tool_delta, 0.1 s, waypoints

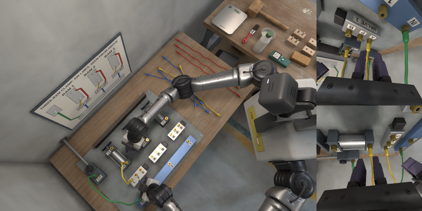R -141 1018 87, -26 82 -51, 89 0 -45, 19. L -80 1038 -80, -55 82 17, -30 0 -95, 19. Base. Camera 1170, 0 95 31, 100 0 0

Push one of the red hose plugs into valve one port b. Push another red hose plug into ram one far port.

R499500500499499499500 L500501501500501500500 B489489496
